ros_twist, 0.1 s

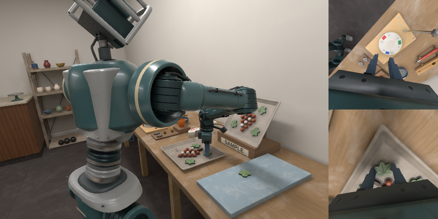R 485 -97 21, 0 1 -100, -90 -44 0, 45. L 591 460 222, 1 -1 -100, 99 17 1, 30. Base. Camera -326 -569 528, 70 66 -27, 66 -75 -8

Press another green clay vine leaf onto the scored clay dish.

right_twist: {linear: {x: -0.004, y: 0.001, z: -0.013}, angular: {x: 0.00, y: 0.00, z: 0.00}}
right_gripper: {position: 0.042}
left_twist: {linear: {x: 0.000, y: 0.000, z: 0.000}, angular: {x: 0.00, y: 0.00, z: 0.00}}
left_gripper: {position: 0.030}
cmd_vel: {linear: {x: 0.000, y: 0.000}, angular: {z: 0.00}}
